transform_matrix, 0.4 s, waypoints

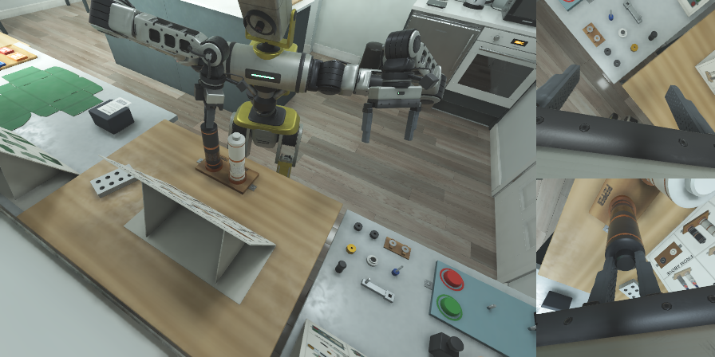R 292 -129 215, 9 -15 -98, 86 51 0, 24. L 337 373 304, 45 16 -88, 34 -94 0, 110. Base. Camera 901 140 704, -65 -7 -75, -19 98 7
right matrix: -0.501 0.861 0.090 0.292 0.847 0.509 -0.153 -0.129 -0.177 0.000 -0.984 0.215; gripper: 0.024
left matrix: 0.824 0.344 0.451 0.337 0.303 -0.939 0.163 0.373 0.479 0.002 -0.878 0.304; gripper: 0.110
base: 0.000 0.000 0.000

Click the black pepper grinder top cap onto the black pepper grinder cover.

right gripper: 0.039
